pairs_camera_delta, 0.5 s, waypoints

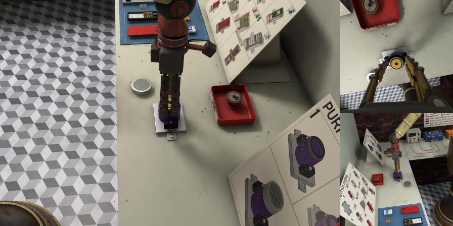R 1 -36 864, -3 66 75, -7 75 -66, 58. Camera 703, 2 -66 -75

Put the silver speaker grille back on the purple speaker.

position x=-55 y=-75 z=+32 rotation rx=+0.1 ry=-5.1 rz=-6.2 grip=+20
